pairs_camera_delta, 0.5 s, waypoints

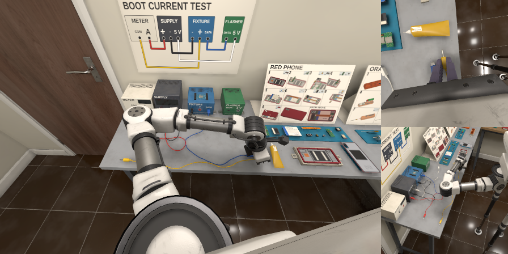R 294 131 605, 44 56 70, 7 76 -65, 11. Camera 594, 0 -66 -76

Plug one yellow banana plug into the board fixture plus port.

position x=-48 y=-72 z=+27 rotation rx=-0.2 ry=-13.8 rz=-15.9 grip=-11
